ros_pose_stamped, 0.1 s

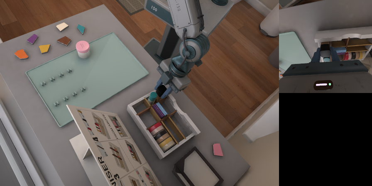R 528 219 85, 25 -8 -97, 31 95 0, 32. Camera 904 291 721, -44 -18 -88, -60 78 14
pose: {position: {x: 0.5277, y: 0.2185, z: 0.0852}, orientation: {x: 0.157, y: 0.979, z: -0.020, w: 0.130}}
gripper: {position: 0.0316}

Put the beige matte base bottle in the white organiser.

pose: {position: {x: 0.5277, y: 0.2185, z: 0.0850}, orientation: {x: 0.157, y: 0.979, z: -0.020, w: 0.130}}
gripper: {position: 0.0456}
